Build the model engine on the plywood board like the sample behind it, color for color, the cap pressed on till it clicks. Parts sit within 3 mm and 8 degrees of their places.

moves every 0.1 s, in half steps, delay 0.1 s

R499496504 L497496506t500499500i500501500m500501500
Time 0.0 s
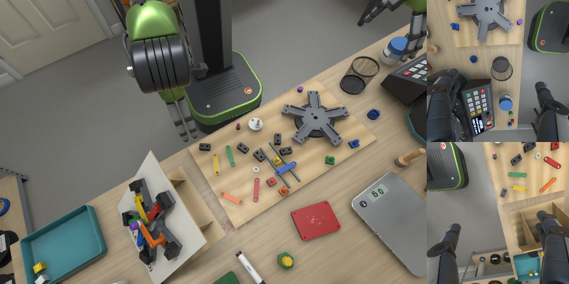C565 R472620323500600500537500407126t500425646i512574647m488574647e459534386 L605615370500600500463500593126t500575645i512426647m488426647e578527427

R499500506498500500500 L497498504498504500500t500491500i500509500m500509500
R501506510496500499500 L494502499494510499500t500488500i500512500m500512500
R505518519490500497500 L489508492486522498500t500489500i500511500m500511500
R508526529482500495500 L482512483478536499500t500489500i500511500m500511500
R510532546475500494500 L475514478472552496500t500489500i500511500m500511500
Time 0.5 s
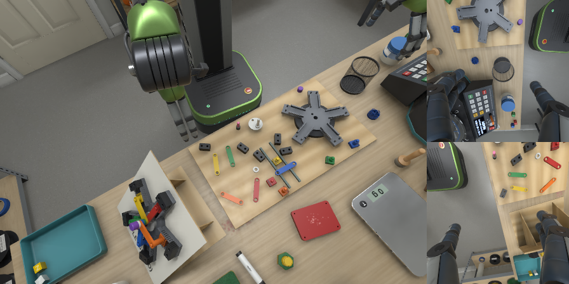C565 R472621323500600498537498407126t500425646i512574647m488574647e459537388 L605616369500600497467503594110t500564646i512437647m488437647e576529428

R509528562469500491500 L467512479468566495500t500489500i500511500m500511500
R509518578467500489500 L462506486467576491500t500489500i500511500m500511500
R505504590467498489500 L458500496469580489500t500489500i500511500m500511500
R502490601467498489500 L454494510474580486500t500489500i500511500m500511500
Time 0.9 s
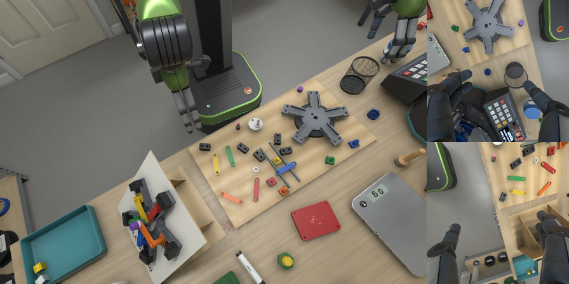C565 R474626332505598483537482409126t500425646i512574647m488574647e455551408 L600618364498598481500519598085t500552646i512449647m488449647e569540437

R496474613467498489500 L452490523480580485500t500489500i500512500m500512500
R486476639473500490500 L451496544488580484500t500489500i500512500m500512500
R475486674481500491500 L450506566498580486500t500488500i500512500m500512500
R462502707493500495500 L449516588506580485500t500488500i500512500m500512500
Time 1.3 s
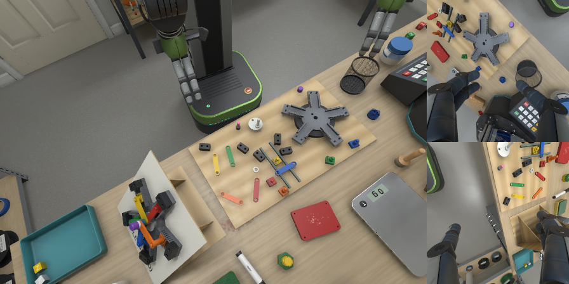C565 R474623349511593465536464414126t500425646i512574647m488574647e449562436 L593617367494595470545529584059t500539646i512463647m488463647e560552451

R451514727502500498500 L453522604512580484500t500487500i500513500m500513500
R444512734510500499500 L457522615519580482500t500487500i500513500m500513500
R437504738514500502500 L464516622523578481500t500497499i500502499m500502499
R438488723514500502500 L473510619525574479500t500491497i500507498m500507498
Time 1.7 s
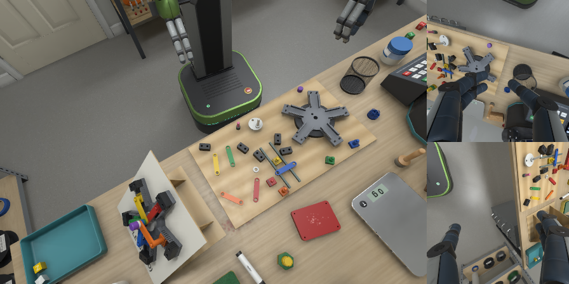C565 R467624384512592463535461415126t500425646i512574647m488574647e437562471 L585620382491597479581520556030t500524646i512477647m488477647e553560468

R439474701514500502500 L482502613525566479500t500495500i500505500m500505500
R449470660512500502500 L489498593521552483500t500491498i500507499m500507499
R461472614 L494496568516538488500t500487495i500511497m500511497
R478480568506500501500 L498496542511522494500t500501500i500500501m500500501
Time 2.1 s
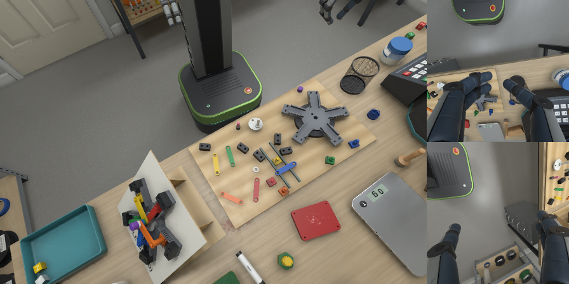C565 R456621419511595470535468412126t500425646i512574647m488574647e426550499 L581622401497600495597504522017t500517645i512483646m488483646e548563484

Lt500497499i500503499m500503499
R496496512 L499500506502504498500t500507504i500496502m500496502
R500500502
hold
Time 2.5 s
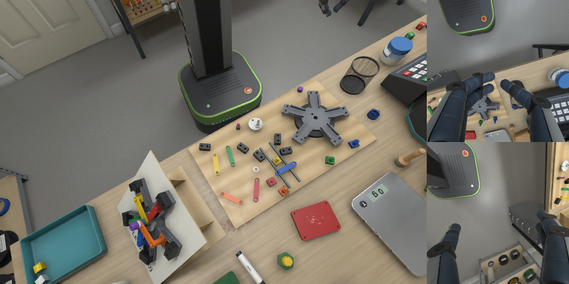C565 R454619427511595472535470411126t500425646i512574647m488574647e423545505 L581621407500600500599500512009t500513643i512487645m488487645e547564489

hold
hold
hold
R500500502 L500498502
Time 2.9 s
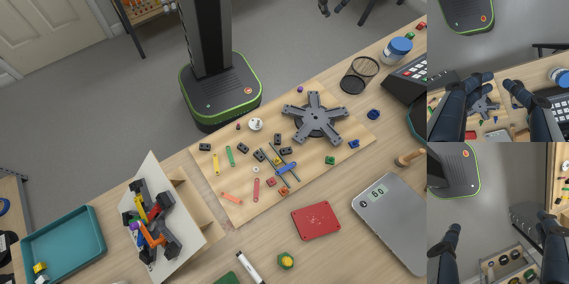C565 R454619427511596473535471411126t500425646i512574647m488574647e423545505 L581621407500600500599500512016t500517646i512484646m488484647e547564489

R500500502
hold
L500500502
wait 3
B503495501
B508488503
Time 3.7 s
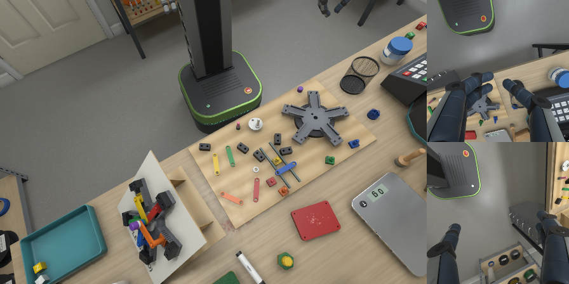C565 R454619427511596473536471411126t500425646i512574647m488574647e423545506 L581621407500600500599500512016t500517646i512484647m488484647e547564489

B514479505
B520471507
B525463508
R495502493 L495500493 B530457510
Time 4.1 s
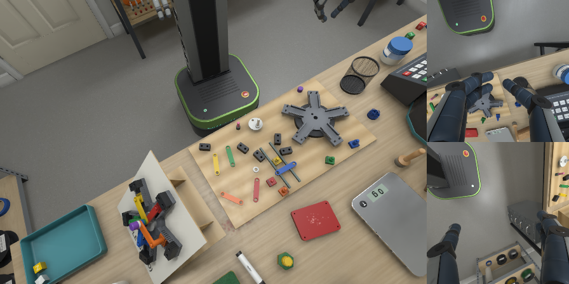C565 R449619418511595473537470412126t500425646i512574647m488574647e417545497 L576621400500600500599500514016t500517646i512484647m488484647e542564482

B533452511
B536448512
B538444513
B540442514
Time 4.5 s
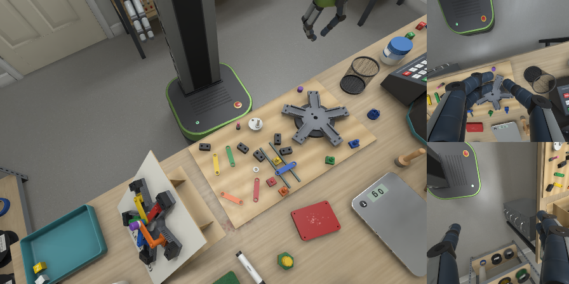C565 R437619395512596473540471413126t500425646i512574647m488574647e404545475 L565621381500600500599500517016t500517646i512484647m488484647e529564464

B541441514
B540442513
B539443513
B537446512
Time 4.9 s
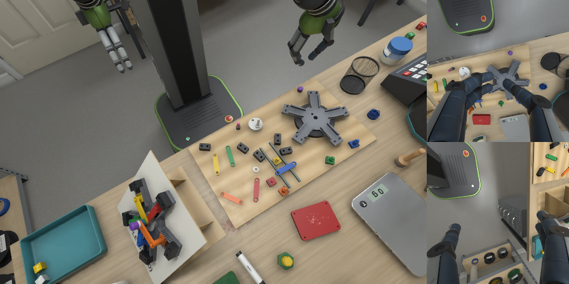C565 R425619368514596474543471415126t500425646i512574647m488574647e389545447 L553621359500600500598500521016t500517646i512484647m488484647e514564441

B534450512
B530455510
B526461509
B522468507
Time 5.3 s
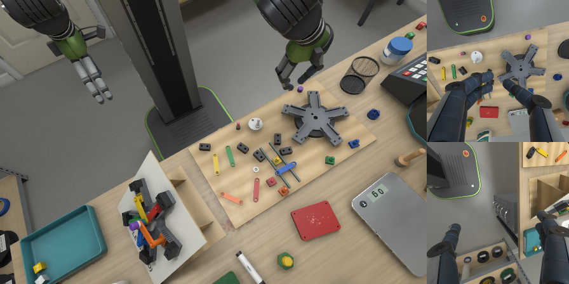C565 R415619345514596475546471416126t500425646i512574647m488574647e376545422 L544621340500600500597500524016t500517646i512484647m488484647e501564421

B517476506
B511484504
hold
hold
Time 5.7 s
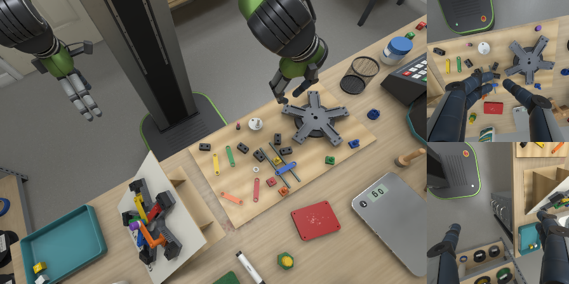C565 R411619335515596475547471417126t500425646i512574647m488574647e370545409 L540621332500600500597500526016t500517646i512484647m488484647e495564410

hold
hold
hold
hold
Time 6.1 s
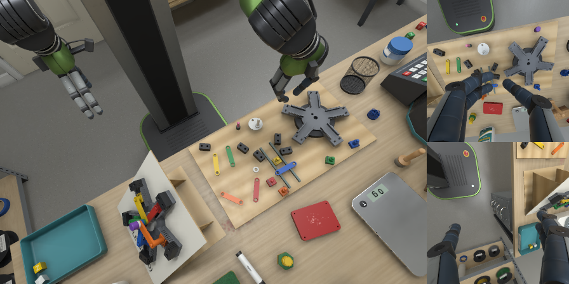C565 R412619336515596474547470417126t500425646i512574647m488574647e370545409 L540621333500600500597500526016t500517646i512484647m488484647e495564410

hold
hold
hold
hold
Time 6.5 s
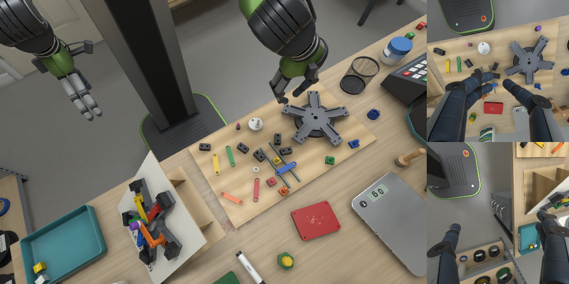C565 R411619335515596475547471417126t500425646i512574647m488574647e370545409 L540621332500600500597500526016t500517646i512484647m488484647e495564410

R500502502 L500502502
R500514502e500514500 L500514502e500514500
R500530500e500530500 L500530500e500530500
R500542500e498544500 L500542500e500544500
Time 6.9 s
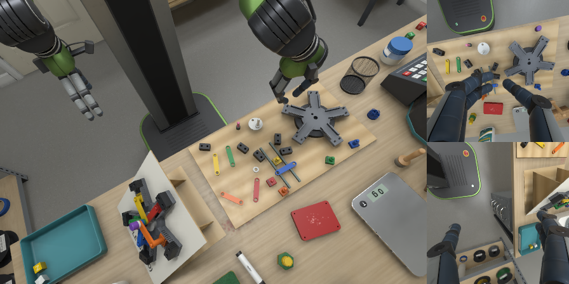C565 R411620336515596475547471417126t500425646i512574647m488574647e370545409 L540622333500600500597500525016t500517646i512484647m488484647e495564410

R500540500e500544500 L500540500e500544500
R500526502e500530500 L500526502e500530500
R500512502 L500512502
hold
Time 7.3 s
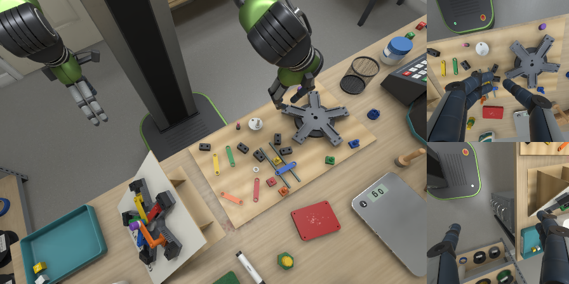C565 R411626335515596475547471417126t500425646i512574647m488574647e370552409 L540628332500600500597500526016t500517646i512484647m488484647e495571410

hold
hold
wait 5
L496504501500506500500
L490510503500514500500
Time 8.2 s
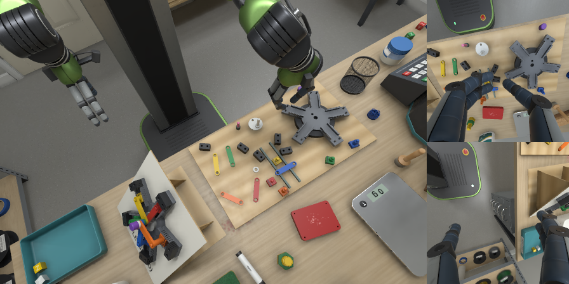C565 R411626336515596475547471417126t500425646i512574647m488574647e370552409 L540629333500600500597500526016t500517646i512484647m488484647e495571410

L479520503500528500500
L469530506500542500500
L456542508500558500500
L448550509498568500500
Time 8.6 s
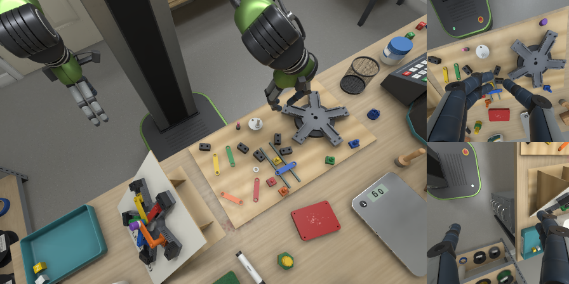C565 R411626336515596475547471417126t500425646i512574647m488574647e370552409 L538631333500600500599500513016t500517646i512484647m488484647e494571412

L444554510498574500500
L446556508498574500500
L452562507500566500500
L463564505500554500500
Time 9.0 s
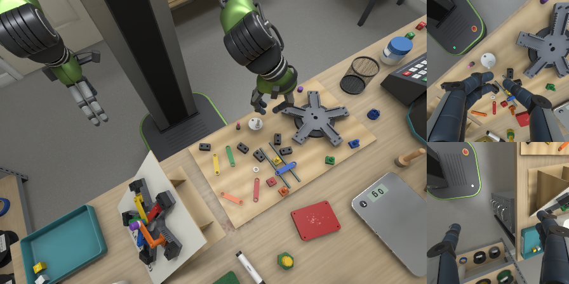C565 R411626336515596475547471417126t500425646i512574647m488574647e370552409 L529640334500600500596500473016t500517646i512484647m488484647e492571421

L475558504498534502500
L488544502498518502500
L496526501
hold
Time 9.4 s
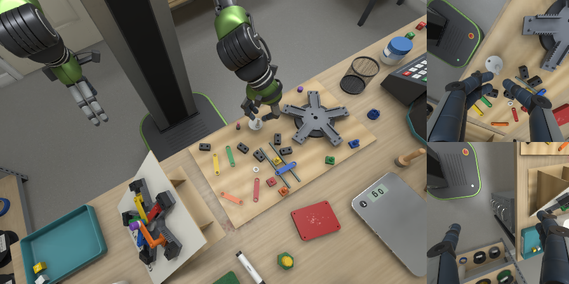C565 R411626336515596474547471417126t500425646i512574647m488574647e370552409 L524650335500600500587500451016t500517646i512484647m488484647e492571424

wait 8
L500500500
hold
hold
L500506500
L498516500500502500500
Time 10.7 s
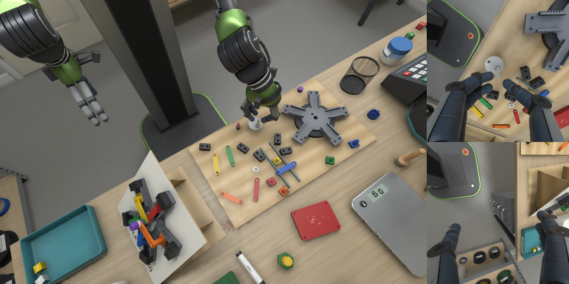C565 R411626336515596475547471417126t500425646i512574647m488574647e370552409 L524651335500600500587500450016t500517646i512484647m488484647e492571424

L498528502
L498536502
L500532502
L500526500
